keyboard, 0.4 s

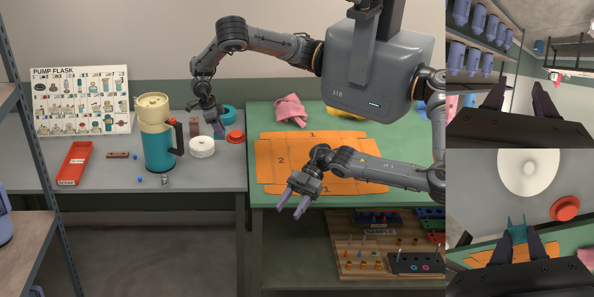R -34 1019 1591, 34 94 -4, 10 1 99, 29. L 167 952 1050, -57 39 -72, 78 0 -62, 49. Base. Camera 1876, -2 57 82, 100 3 0

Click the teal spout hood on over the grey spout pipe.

R> a32 r75 w27 q24 x6
